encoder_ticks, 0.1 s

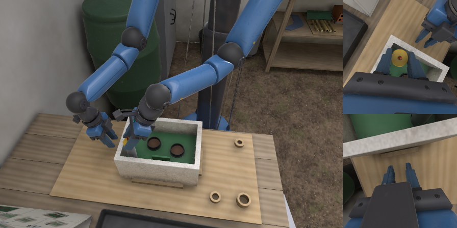R joints 10 32 53 17 -92 -115, 591 -244 98, -7 30 -95, 97 24 0, 28. L joints -28 32 68 15 -72 150, 622 -133 200, 29 -44 -85, -83 -55 0, 37. Torso joints 823. Base. Camera 968 183 850, -60 -26 -76, -38 93 -2
2166,2410,2647,2236,1003,744,28,1731,2406,2817,2222,1234,3755,37,823,0,0,2048

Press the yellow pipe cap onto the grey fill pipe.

2166,2414,2640,2236,1006,743,28,1732,2412,2793,2222,1247,3751,1,823,0,0,2048
